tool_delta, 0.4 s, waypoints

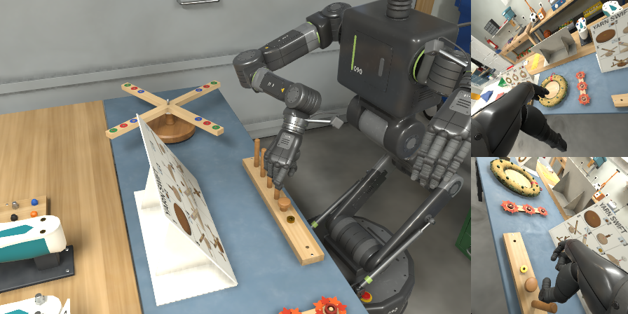R 131 720 902, 0 100 0, -52 1 -85, 24, tips 16 19 106, 17 73 107, 6 44 74, -10 40 66, -21 39 60. L 362 469 651, 0 100 0, 70 0 71, 96, tips 15 12 123, 21 -106 124, 4 -106 125, -13 -107 122, -28 -104 102. Base. Camera 852, 0 58 82, 100 0 0

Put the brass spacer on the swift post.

R526512570500501490490t500506499i500494499m500500498r500500499l500500499 L501500500500500500500 B500500500
